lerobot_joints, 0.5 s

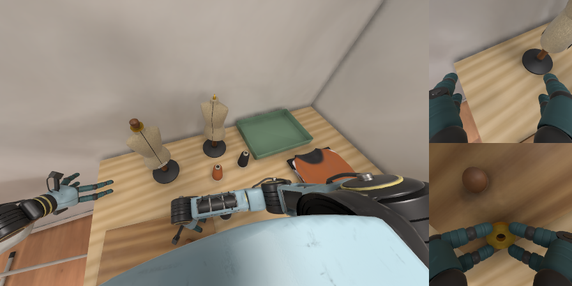R joints 20 9 -81 95 21 -89 32, 231 50 22, 0 0 -100, 65 76 0, 19, tips 19 -17 107, 19 18 108, -19 18 108, -19 -17 108. L joints -25 104 -21 113 35 4 136, 450 361 187, 61 -36 -71, -50 -86 0, 112, tips 19 73 127, 19 -73 127, -19 -73 127, -19 73 127. Torso joints 799. Base. Head -19 55. Camera 121 -21 729, 54 -19 -82, -32 -95 0
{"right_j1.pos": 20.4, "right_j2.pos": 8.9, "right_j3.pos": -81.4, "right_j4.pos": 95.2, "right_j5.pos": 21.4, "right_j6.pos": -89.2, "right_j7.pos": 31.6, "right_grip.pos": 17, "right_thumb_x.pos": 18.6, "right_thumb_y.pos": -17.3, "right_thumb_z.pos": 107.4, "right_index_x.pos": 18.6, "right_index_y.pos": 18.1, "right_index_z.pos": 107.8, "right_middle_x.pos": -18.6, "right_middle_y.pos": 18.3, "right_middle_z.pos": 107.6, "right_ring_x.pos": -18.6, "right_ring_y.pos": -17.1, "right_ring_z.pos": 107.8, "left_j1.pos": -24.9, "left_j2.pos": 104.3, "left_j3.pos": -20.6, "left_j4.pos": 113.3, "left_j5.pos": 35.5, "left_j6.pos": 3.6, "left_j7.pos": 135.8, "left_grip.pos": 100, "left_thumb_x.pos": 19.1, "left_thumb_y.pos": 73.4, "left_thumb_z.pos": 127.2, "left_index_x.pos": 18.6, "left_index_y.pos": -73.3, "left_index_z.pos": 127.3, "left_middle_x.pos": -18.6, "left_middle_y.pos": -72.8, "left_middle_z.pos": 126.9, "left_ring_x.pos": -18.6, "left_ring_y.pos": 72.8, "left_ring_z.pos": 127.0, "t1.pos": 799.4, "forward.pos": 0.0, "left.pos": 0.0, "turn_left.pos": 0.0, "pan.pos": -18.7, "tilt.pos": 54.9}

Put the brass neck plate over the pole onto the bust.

{"right_j1.pos": 21.5, "right_j2.pos": 9.9, "right_j3.pos": -80.0, "right_j4.pos": 98.5, "right_j5.pos": 22.8, "right_j6.pos": -92.2, "right_j7.pos": 31.2, "right_grip.pos": 4, "right_thumb_x.pos": 18.5, "right_thumb_y.pos": -13.6, "right_thumb_z.pos": 105.3, "right_index_x.pos": 18.6, "right_index_y.pos": 13.1, "right_index_z.pos": 104.5, "right_middle_x.pos": -18.6, "right_middle_y.pos": 12.4, "right_middle_z.pos": 104.2, "right_ring_x.pos": -18.6, "right_ring_y.pos": -11.1, "right_ring_z.pos": 104.2, "left_j1.pos": -24.9, "left_j2.pos": 104.3, "left_j3.pos": -20.5, "left_j4.pos": 113.3, "left_j5.pos": 35.5, "left_j6.pos": 3.5, "left_j7.pos": 135.8, "left_grip.pos": 100, "left_thumb_x.pos": 19.2, "left_thumb_y.pos": 73.8, "left_thumb_z.pos": 126.5, "left_index_x.pos": 18.6, "left_index_y.pos": -73.3, "left_index_z.pos": 127.4, "left_middle_x.pos": -18.6, "left_middle_y.pos": -72.8, "left_middle_z.pos": 126.8, "left_ring_x.pos": -18.6, "left_ring_y.pos": 73.6, "left_ring_z.pos": 126.4, "t1.pos": 799.5, "forward.pos": 0.0, "left.pos": -0.1, "turn_left.pos": 0.0, "pan.pos": -18.7, "tilt.pos": 54.9}
